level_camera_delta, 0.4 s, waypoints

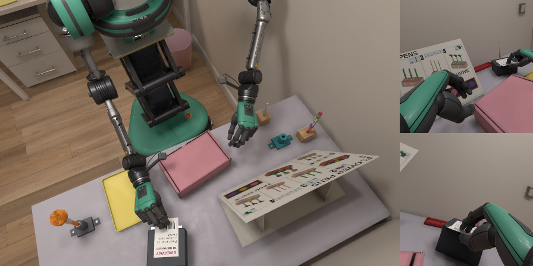R -147 867 144, 49 62 -62, 4 -72 -69, 6, tips 15 38 124, 24 58 126, 6 60 126, -10 40 66, -22 39 59. L 78 809 401, -38 82 -43, -23 37 90, 19, tips 15 -30 124, 24 -64 125, 6 -64 126, -10 -41 66, -22 -39 60. Camera 950, -4 88 47, 100 4 0

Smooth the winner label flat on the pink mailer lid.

R500497501500500500494t500505498i500498499m500497498r500500497l501500497 L500500500500500500501t499501501r500500500l500500500
